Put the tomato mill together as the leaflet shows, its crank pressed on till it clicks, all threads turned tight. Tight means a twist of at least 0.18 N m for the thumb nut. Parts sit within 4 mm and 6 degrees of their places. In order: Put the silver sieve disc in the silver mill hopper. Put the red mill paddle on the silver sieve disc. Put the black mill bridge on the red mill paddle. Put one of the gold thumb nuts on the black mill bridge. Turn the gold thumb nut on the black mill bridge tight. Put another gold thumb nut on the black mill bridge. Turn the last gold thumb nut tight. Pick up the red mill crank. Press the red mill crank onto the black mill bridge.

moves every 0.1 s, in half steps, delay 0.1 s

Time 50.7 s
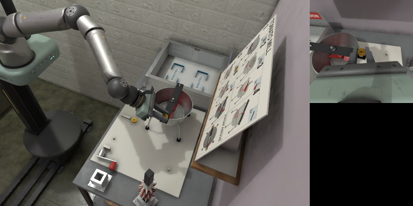C551 R528686376581557490488500401025e434629456

hold
hold
R500490500500498494500
R500474500500494483500
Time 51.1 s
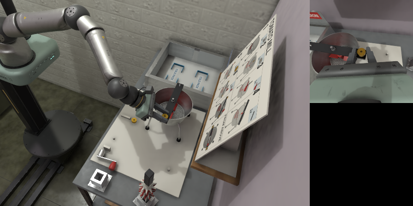C551 R528685376582556490488500401030e433629456

R498472501498492475500
R498486501500492472500
R500496500500492472500e503514490
R497498499498492473500
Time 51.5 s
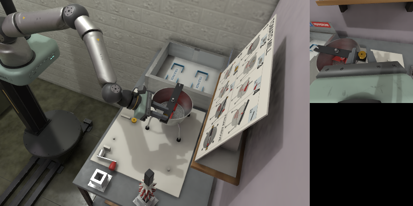C551 R528681376591540495494502400030e433627454

R498498501497492471486
R498500501499492470500
R498502501500492472500
R498502501500492472500
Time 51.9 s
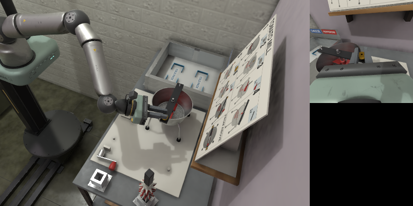C551 R528681376599517501501501400016e434633449

R500504500497494477500
R499512498
R498512501
hold
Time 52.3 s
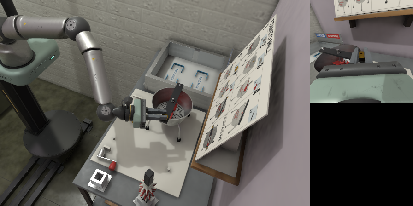C551 R527682376600506503503500400016e434637447

R500510500
hold
hold
R522510500486500503500
